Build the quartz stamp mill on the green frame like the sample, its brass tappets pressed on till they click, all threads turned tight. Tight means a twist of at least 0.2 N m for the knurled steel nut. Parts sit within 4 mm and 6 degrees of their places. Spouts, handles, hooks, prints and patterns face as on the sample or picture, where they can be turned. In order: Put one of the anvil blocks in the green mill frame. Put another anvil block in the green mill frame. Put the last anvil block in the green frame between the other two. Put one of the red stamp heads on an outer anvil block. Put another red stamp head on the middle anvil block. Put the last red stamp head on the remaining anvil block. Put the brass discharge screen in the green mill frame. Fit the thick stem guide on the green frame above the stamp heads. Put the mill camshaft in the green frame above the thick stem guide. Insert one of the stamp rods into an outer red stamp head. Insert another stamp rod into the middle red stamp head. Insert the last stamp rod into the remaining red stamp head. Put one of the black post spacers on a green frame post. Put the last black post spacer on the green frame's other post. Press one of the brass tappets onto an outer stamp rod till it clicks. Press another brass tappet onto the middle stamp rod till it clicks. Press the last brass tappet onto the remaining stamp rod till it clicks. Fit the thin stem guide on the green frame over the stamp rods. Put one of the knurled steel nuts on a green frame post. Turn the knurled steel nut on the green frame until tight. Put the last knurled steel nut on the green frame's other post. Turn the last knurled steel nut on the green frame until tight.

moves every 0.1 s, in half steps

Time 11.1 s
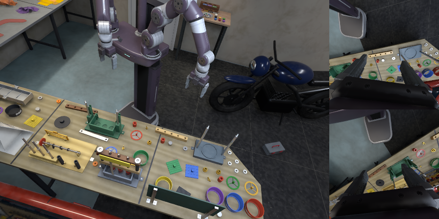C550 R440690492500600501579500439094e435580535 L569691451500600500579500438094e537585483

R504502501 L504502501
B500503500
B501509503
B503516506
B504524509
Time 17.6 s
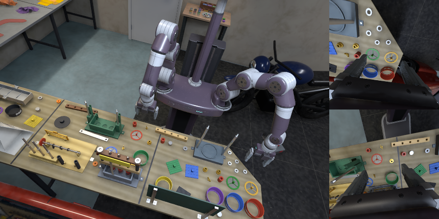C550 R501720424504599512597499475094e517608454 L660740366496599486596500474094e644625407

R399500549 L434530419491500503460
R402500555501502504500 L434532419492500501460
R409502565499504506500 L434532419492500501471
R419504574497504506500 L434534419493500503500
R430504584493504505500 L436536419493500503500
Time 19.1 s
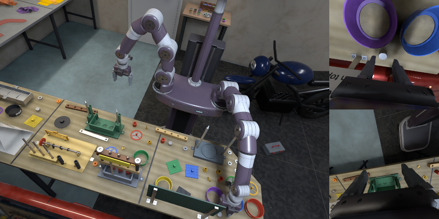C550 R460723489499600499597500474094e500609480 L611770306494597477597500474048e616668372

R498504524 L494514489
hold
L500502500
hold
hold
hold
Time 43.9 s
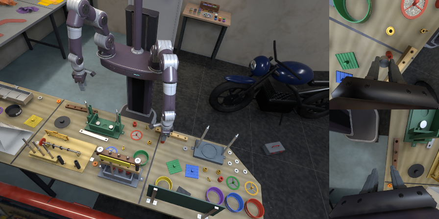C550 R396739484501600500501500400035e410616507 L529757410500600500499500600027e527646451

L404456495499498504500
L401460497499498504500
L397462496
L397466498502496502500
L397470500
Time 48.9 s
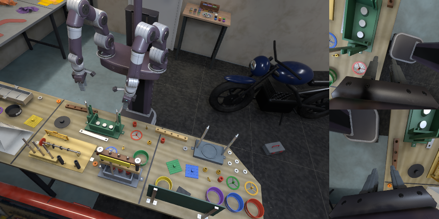C550 R397739484502600500501500400035e410616507 L469745458479598504521500598035e498627481

L573508497506530513513
L564526480504528511500
L550546463503522505500
L535562447502512500500
L519572446500508500500
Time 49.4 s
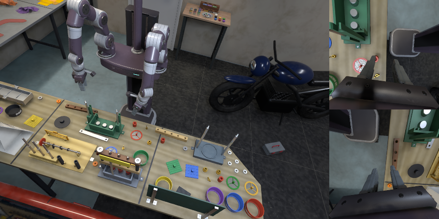C550 R397739484502600500501500400035e410616507 L484753451473595513541500591048e509636471

L507576457500510502500
L502566472501510504500
L502546488501510504500
L500526498501508504500
hold
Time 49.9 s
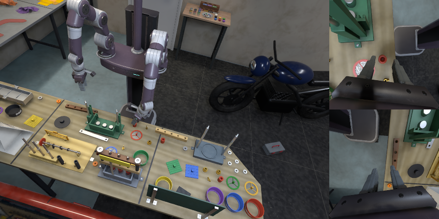C550 R397739484502600500501500400035e410616507 L484767444471594517549499587048e509650461

hold
hold
hold
L503520496
L503534494500500502500
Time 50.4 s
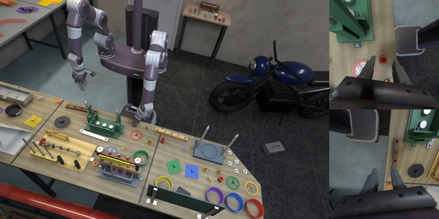C550 R397739484502600500501500400035e410616507 L484769444471594517549499587048e509652460

L503536494
L502530498
L504522503
L504514503
L502508500
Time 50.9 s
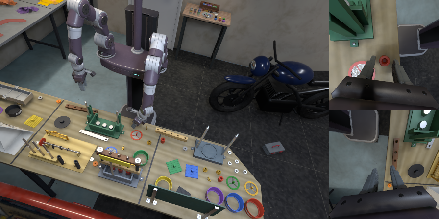C550 R397739484502600500501500400035e410616507 L484775443470594517549500587048e509658458

hold
hold
L502502500500500500460
L502502500500500500460
L502502502500500500460
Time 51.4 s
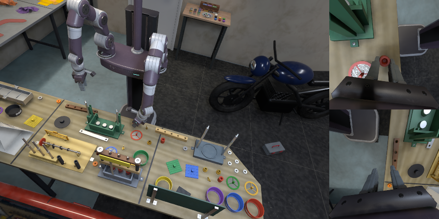C550 R397739484502600500501500400035e410616507 L484776443470594517549500587027e509658458

L502502500500500500490
L502498502500500502490
L500482502500496500490
L491464507498488500500
L467448517498480498500
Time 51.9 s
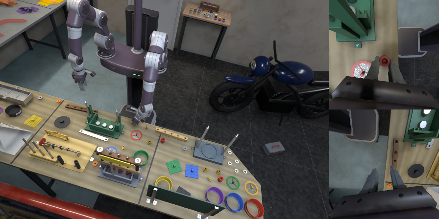C550 R397739484501600500501500400035e410616507 L482770444470594514544501590027e508654460

L445438528500474498500
L430438535500472500500
L421444538502470502500
L414454533501470504500
L405464521501472506500
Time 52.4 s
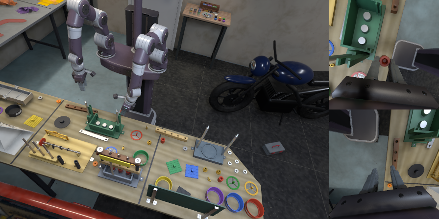C550 R397739484501600500501500400035e410616507 L460755453467594505517500598027e497639474

L400482502501474506500
L400498482501476506500
L404514465501478504500
L410524455500482502500
L419534451498486500500
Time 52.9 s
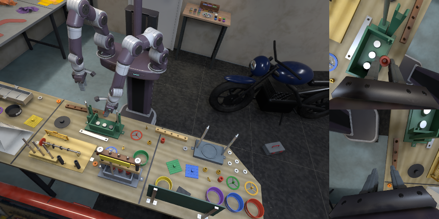C550 R396739484501600500501500400035e410616507 L433757446465594500497499600027e481642473

L432540455498488500500
L454538468498490500500
L477530480498494500500
L493518491
L502508500
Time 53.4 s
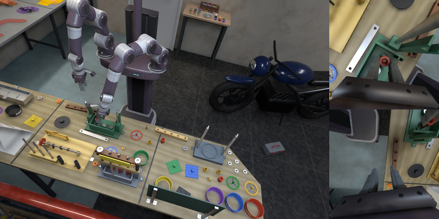C550 R397739484501600500501500400035e410616508 L424764439467594498491500600027e472652467

hold
hold
L504508501500498502500
L504512501
L506514503500500502500
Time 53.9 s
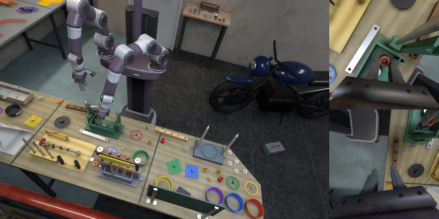C550 R396739484502600500501500400035e410616507 L424766439466594497491500600027e472653467

L505510505
L505506505
hold
hold
hold
L506504503500500500510
